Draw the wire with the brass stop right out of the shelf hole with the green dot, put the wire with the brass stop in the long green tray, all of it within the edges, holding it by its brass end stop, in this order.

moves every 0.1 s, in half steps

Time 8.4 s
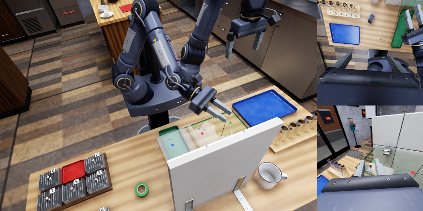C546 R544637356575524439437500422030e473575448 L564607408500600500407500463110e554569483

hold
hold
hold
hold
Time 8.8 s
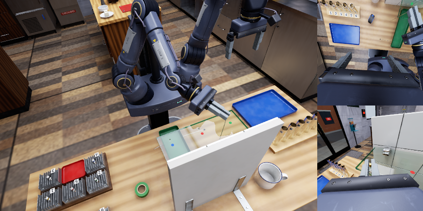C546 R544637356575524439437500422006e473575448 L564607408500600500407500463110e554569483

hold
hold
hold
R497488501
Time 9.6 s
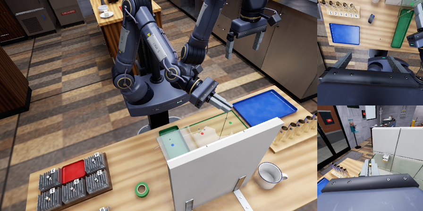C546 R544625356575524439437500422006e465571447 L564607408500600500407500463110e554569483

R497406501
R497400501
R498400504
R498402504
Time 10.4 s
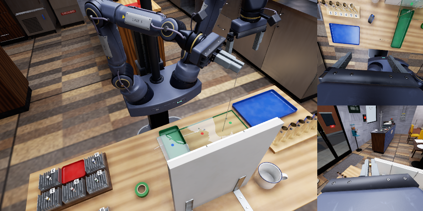C546 R544582356576524439438500422006e434565434 L563607408500600500407500463110e554569483

R497400503500500500500
R498402504
R499404502
R499428502
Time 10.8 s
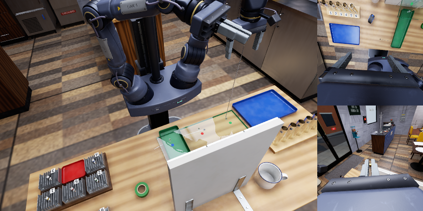C546 R544561356576524439438500422006e433565430 L563607408500600500407500463110e554569483

R499456502
R499480502
R498492504
R497498503
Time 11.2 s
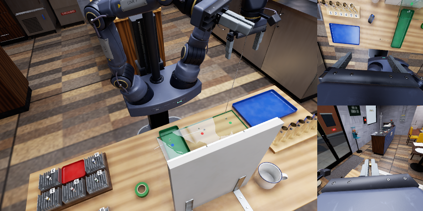C546 R544557356576524439438500422006e435566429 L563607408500600500407500463110e554569483

hold
hold
hold
hold
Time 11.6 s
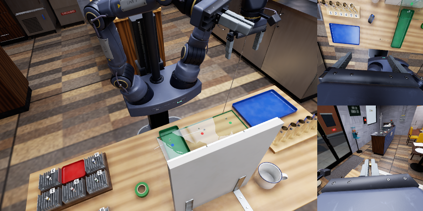C546 R544557356576524439438500422006e434566429 L563607408500600500407500463110e554569483

hold
hold
hold
hold
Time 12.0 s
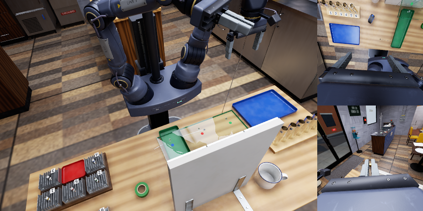C546 R544557356576524439438500422006e434566429 L563607408500600500407500463110e554569483

R492502514498496504500
R484504530495492506500
R473510551490484513500
R463516569487478518500
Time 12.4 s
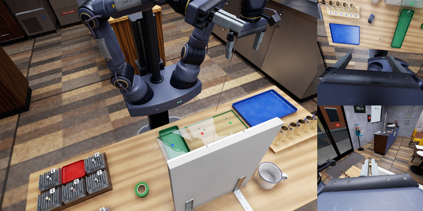C546 R541559364579527445445491417006e429566430 L564607408500600500407500463110e554569483

R458520573487474520500
R461520568485474519500
R463524564484474521500
R465524559486476522500
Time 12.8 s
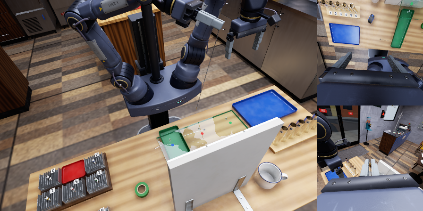C546 R533564377584532456462476411006e415567431 L563607408500600500407500463110e554569483

R467526555486476522500
R466528553486474522500
R465530548486474522500
R467532544487474520500
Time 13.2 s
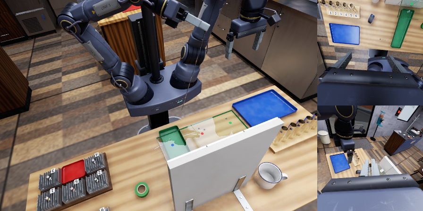C546 R526571389585544469488460409006e407570431 L563607408500600500407500463110e554569483

R469536541486474522500
R469538534484474521500
R470542533485474519500
R469546530487474520500
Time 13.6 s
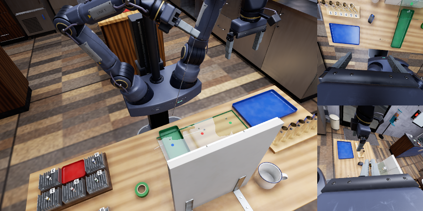C546 R520579396583552479509451413006e401572432 L563607408500600500407500463110e554569483

R469548526486474522500
R471550522484476521500
R471554520484476521500
R470556517486474522500
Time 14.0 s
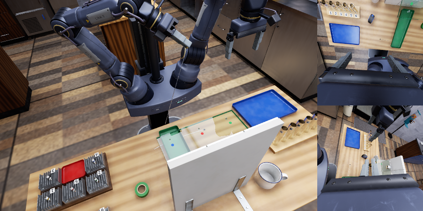C546 R513592401575565488536444425006e397573433 L563607408500600500407500463110e554569483

R472560514487474520500
R472564509486474522500
R471566507484476521500
R471566507485476519500
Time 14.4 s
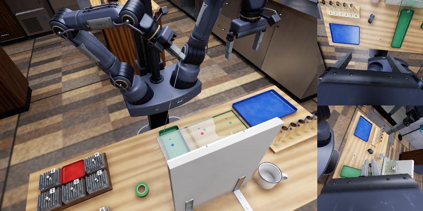C546 R507606403566575494558444441006e396574433 L563607408500600500407500463110e554569483

R472570505484474521500
R473570501486474522500
R474572499486476522500
R474572499485476519500
